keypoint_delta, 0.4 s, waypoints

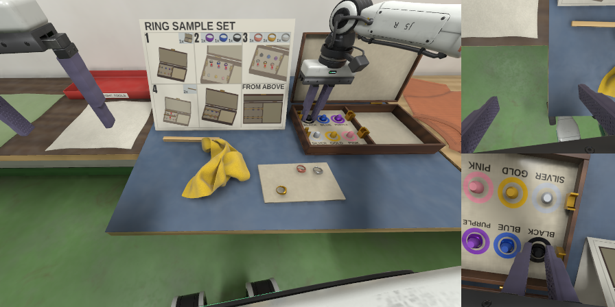R 255 341 462, 0 100 0, -100 0 -1, 22. L -292 194 242, 0 100 0, 99 0 15, 128. Base. Head -9 49. Camera 374, 0 75 66, 100 0 0

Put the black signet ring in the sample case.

R500500500515501500485501500 L500500500 B500500500
